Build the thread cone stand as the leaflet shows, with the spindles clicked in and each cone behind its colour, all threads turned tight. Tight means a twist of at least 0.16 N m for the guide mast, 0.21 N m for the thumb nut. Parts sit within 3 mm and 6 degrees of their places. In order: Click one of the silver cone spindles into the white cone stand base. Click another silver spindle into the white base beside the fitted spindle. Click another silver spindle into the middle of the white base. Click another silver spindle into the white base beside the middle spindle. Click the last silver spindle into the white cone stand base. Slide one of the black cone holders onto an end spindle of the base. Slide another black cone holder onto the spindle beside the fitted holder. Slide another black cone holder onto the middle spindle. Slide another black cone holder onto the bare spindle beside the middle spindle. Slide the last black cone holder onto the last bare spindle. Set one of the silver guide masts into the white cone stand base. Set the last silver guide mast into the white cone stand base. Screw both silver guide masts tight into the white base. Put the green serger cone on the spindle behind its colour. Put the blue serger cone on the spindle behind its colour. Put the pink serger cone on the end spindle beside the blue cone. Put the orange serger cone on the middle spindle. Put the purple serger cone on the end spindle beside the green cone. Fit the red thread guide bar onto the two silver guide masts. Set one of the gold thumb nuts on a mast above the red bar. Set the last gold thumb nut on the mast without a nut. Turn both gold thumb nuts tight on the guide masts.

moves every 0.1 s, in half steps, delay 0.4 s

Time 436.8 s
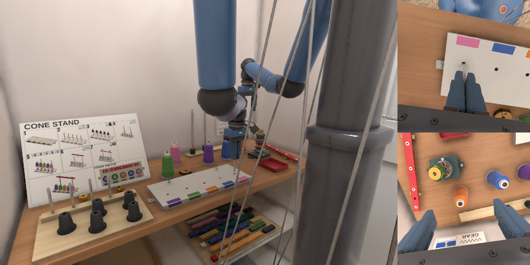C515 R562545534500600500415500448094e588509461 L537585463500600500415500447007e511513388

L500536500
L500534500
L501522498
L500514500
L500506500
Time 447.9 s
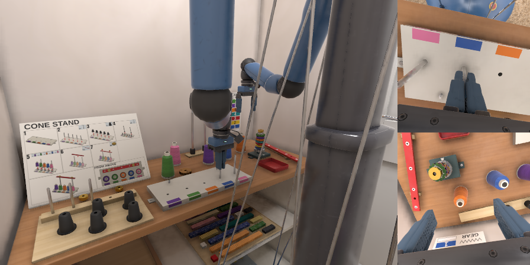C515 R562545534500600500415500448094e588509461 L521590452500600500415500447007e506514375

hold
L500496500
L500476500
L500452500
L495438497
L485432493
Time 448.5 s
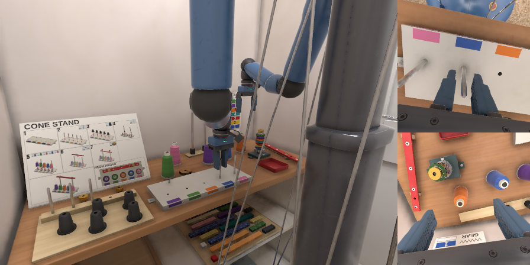C515 R562545534500600500415500448094e588509461 L521590452500600500415500447028e506514375

L457434483
L431440472
L414452464
L405464460
L398472459
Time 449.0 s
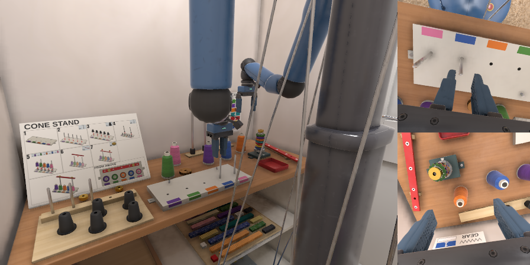C515 R562545534500600500415500448094e588509461 L516573451500600500415500447028e505514371

L398476459
L398482459
L397486458
L395488457
L395492457
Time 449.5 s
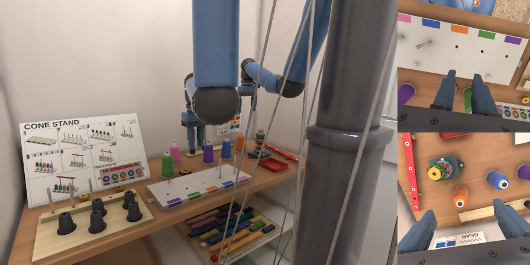C515 R562545534500600500415500448094e588509461 L491563440501600501415501447028e509513363

L395496457
L395498457
L395502457
L394506459
L394510459
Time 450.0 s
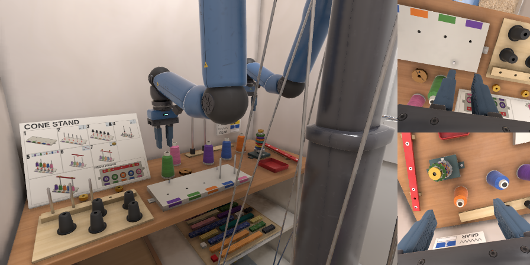C515 R562545534500600500415500448094e588509461 L463560429501600501415501447028e513514367

L395512457
L397518458
L398526459
L405538460
L415548467
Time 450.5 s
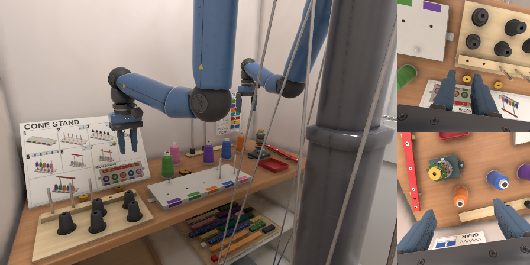C515 R562545534500600500415500448094e588509461 L435562417501600501415501447028e503514377

L444548477
L472540488
L491524495
L498508499
hold
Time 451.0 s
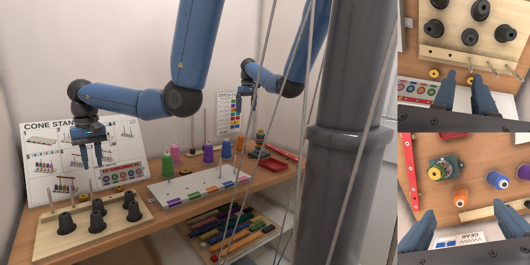C515 R562545534500600500415500448094e588509461 L412572408501600500415501447028e487512382

hold
L500518500
L500538500
L500550500
L500552500
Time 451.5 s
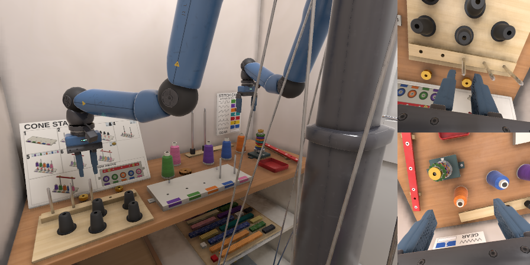C515 R562545534500600500415500448094e588509461 L411575408500600500415500447028e486512382

L500546500
L500534500
L500518500
hold
hold
